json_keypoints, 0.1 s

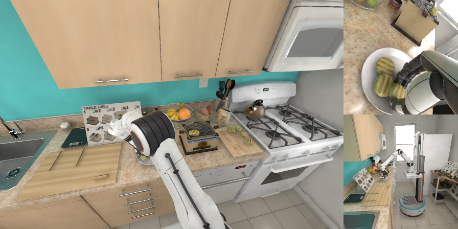R 610 153 36, 1 10 -100, -13 -99 -10, 33, tips 22 37 177, 34 91 179, 9 93 179, -14 57 94, -30 56 84. Base. Camera 26 132 760, 78 -23 -58, -29 -96 0
{"arm": {"points": [609.4, 141.3, 155.1, 613.9, 179.5, 38.4, 606.7, 126.8, 33.1], "thumb": [21.5, 36.9, 177.5], "index": [34.2, 90.8, 178.8], "middle": [9.5, 92.5, 179.2], "ring": [-13.8, 56.9, 93.8], "little": [-29.9, 55.8, 84.4]}, "base": [0.0, 0.0, 0.000]}

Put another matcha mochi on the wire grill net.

{"arm": {"points": [609.5, 141.4, 155.0, 612.9, 171.9, 37.4, 607.9, 134.8, 33.7], "thumb": [21.5, 39.5, 176.0], "index": [34.1, 85.4, 177.7], "middle": [9.4, 87.0, 177.9], "ring": [-14.7, 57.0, 93.9], "little": [-30.3, 55.9, 83.9]}}
